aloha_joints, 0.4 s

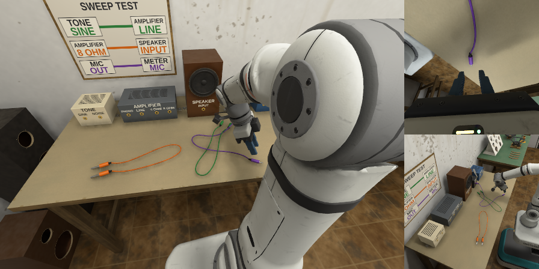R joints 8 -1 126 -28 72 128, 351 -140 894, -27 -41 -87, 84 -55 0, 31. Torso joints 294. Base. Camera 4 131 1331, 71 -17 -68, -23 -97 0
[0.138, -0.026, 2.194, -0.485, 1.251, 2.230, 0.28, 0.294, 0.000, 0.000, 0.000]

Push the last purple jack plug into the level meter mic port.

[0.139, -0.035, 2.217, -0.480, 1.244, 2.254, 0.28, 0.294, 0.000, 0.000, 0.000]
